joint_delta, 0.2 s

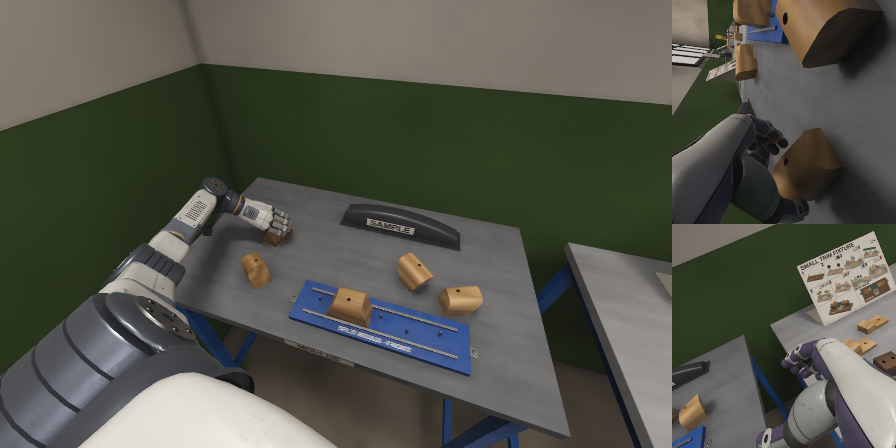R joints -30 59 33 120 88 -43 44, 470 -357 1129, 28 77 -57, 94 -34 0, 82, tips 15 -1 125, 21 95 126, 4 95 125, -12 96 122, -28 96 106. L joints 16 54 6 49 101 -79 -144, 513 602 927, 64 4 -77, -6 100 0, 65, tips 15 -7 125, 21 -87 126, 4 -86 126, -12 -87 122, -27 -82 110. Torso joints 817. Base. Camera 117 50 1534, 59 45 -68, 60 -80 0

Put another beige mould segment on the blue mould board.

Rt500500500i500500500m500499500r500501500l500501500 L524485487461488503472484t500491500i500506500m500508500r500508500l499502498 B500500500
